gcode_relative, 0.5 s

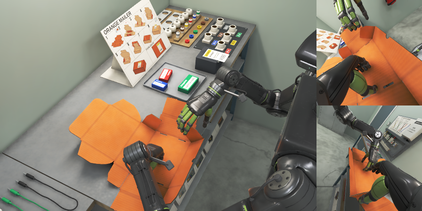R 382 -101 935, 12 24 -96, 44 86 27, 90, tips 15 -6 124, 21 99 125, 4 99 125, -12 100 122, -28 100 105. L 463 65 837, 1 -1 -100, -7 100 -1, 57, tips 15 -10 124, 21 -82 125, 4 -81 125, -12 -83 122, -28 -85 109. Base. Camera 119 696 1797, 34 -66 -67, -89 -46 0

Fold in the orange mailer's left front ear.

T1 G91 G1 X-2.3 Y19.7 Z-16.5 A-9.5 B6.6 C-16.4 S90.5
T1 M100 (index) 0.1 1.9 0.0
T2 G91 G1 X0.0 Y0.0 Z0.0 A0.0 B0.0 C0.0 S54.3
